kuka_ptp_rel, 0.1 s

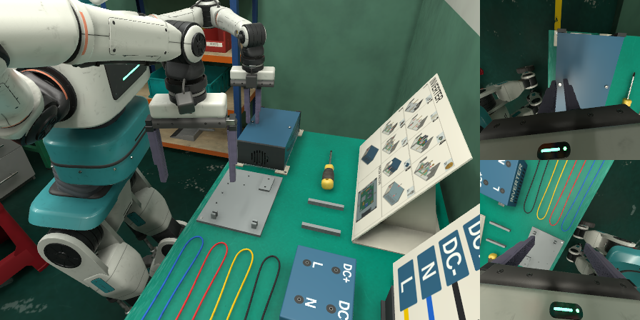R joints 142 45 -127 129 -60 73 -27, 328 -186 188, 0 0 -100, -100 -7 0, 128. L joints 96 55 -96 115 -87 88 148, 409 237 95, 0 0 -100, 100 -3 0, 18. Torso joints 325. Base. Camera 474 -690 579, -10 82 -57, 99 10 -3

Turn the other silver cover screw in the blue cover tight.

L: PTP_REL {A1 -0.09, A2 0.15, A3 0.18, A4 0.08, A5 0.02, A6 -0.08, A7 3.45}
L: GRIP(0.0)
